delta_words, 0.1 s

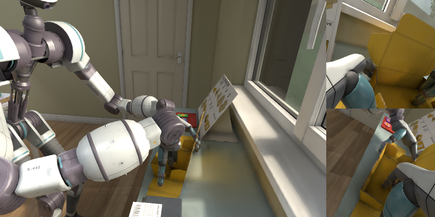R 22 513 596, -6 98 -18, 33 18 93, 80, tips 21 -14 152, 22 119 156, 8 54 93. L 87 514 775, -19 57 -80, -97 0 23, 119, tips 14 16 148, 28 -138 148, 6 -136 150. Base. Camera 1346, 1 39 92, 100 -1 0

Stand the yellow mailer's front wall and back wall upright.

R left 4 down 19 near 4 tipnear 4 tipleft 2 close 1t500501500i503499500m500500500 L up 3 near 4 tipaway 0 close 4t505494503i503506503m500502501 B500500500
